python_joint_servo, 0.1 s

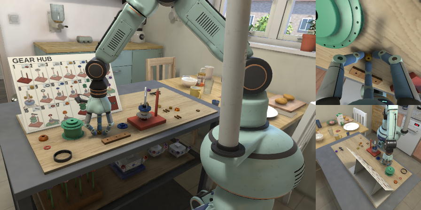R joints -39 38 103 -10 33 139, 365 322 27, 0 1 -100, -4 -100 -1, 25, tips 0 -20 146, 17 10 147, -18 10 146. Torso joints 264. Base. Camera -295 715 466, 62 -68 -39, -71 -70 8
arm.servo_j([-0.684, 0.660, 1.796, -0.167, 0.572, 2.430])
arm.gripper.move(0.025)
arm.move_thumb(0.000, -0.020, 0.146)
arm.move_index(0.017, 0.010, 0.147)
arm.move_middle(-0.018, 0.010, 0.146)
torso.move(0.264)
base.move(0.000, 0.000, 0.000)

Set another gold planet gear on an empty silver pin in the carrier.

arm.servo_j([-0.684, 0.671, 1.794, -0.170, 0.562, 2.434])
arm.move_index(0.019, 0.010, 0.147)
